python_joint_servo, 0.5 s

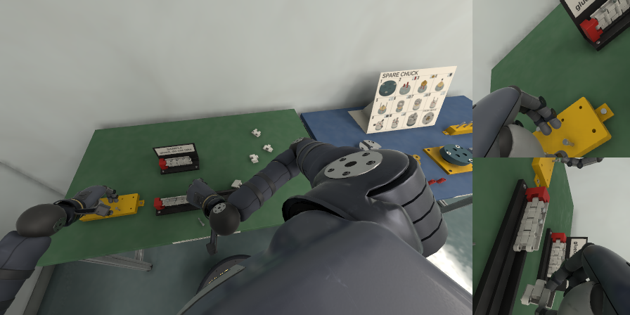R joints 37 38 -91 134 -20 -98 35, 383 -130 90, 44 -51 -74, 79 61 4, 11, tips 15 28 125, 15 64 126, 7 44 67, -10 42 59, -22 41 54. L joints 39 42 -55 103 39 -59 22, 548 151 72, 3 3 -100, -87 49 -2, 26, tips 15 -26 125, 24 -67 125, 6 -67 125, -10 -41 66, -21 -39 59. Torso joints 768. Base. Head -39 54. Camera 107 -46 650, 46 -37 -81, -63 -78 0
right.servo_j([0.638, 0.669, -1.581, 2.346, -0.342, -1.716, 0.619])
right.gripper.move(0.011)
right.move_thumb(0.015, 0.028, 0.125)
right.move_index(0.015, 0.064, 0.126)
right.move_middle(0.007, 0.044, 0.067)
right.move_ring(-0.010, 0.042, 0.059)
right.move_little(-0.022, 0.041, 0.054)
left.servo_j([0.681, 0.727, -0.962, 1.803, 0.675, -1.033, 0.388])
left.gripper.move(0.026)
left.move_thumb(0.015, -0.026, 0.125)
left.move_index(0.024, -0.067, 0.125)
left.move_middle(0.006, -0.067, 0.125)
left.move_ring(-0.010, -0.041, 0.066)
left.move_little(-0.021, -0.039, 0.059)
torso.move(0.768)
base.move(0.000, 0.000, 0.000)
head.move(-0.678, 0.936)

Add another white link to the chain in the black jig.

right.servo_j([0.657, 0.670, -1.860, 2.263, -0.722, -1.556, 0.478])
right.gripper.move(0.000)
right.move_thumb(0.016, 0.033, 0.123)
right.move_index(0.016, 0.059, 0.124)
right.move_middle(0.007, 0.044, 0.066)
right.move_little(-0.021, 0.041, 0.053)
left.servo_j([0.673, 0.724, -0.965, 1.790, 0.667, -1.017, 0.384])
left.move_thumb(0.015, -0.026, 0.124)
head.move(-0.675, 0.936)
